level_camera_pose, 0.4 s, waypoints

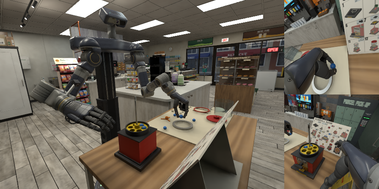R -169 223 467, 46 85 25, 78 -26 -57, 96, tips 15 -33 110, 21 126 110, 4 127 112, -12 127 108, -30 122 87. L 212 290 700, -5 98 -20, -96 0 27, 8, tips 15 -30 124, 15 -63 126, 7 -45 65, -10 -42 57, -22 -41 52. Base. Camera 1314, -1 22 98, 100 4 0
R458556367546585525578474443096t500500500i500500500m500500500r500500500l500500500 L553573425495598480404500527008t500500500i500500500m500500500r500500500l500500500 B500500500

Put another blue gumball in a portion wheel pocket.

Rt499499499l500501500 L520563409499597474400499501000t501492498i501508498
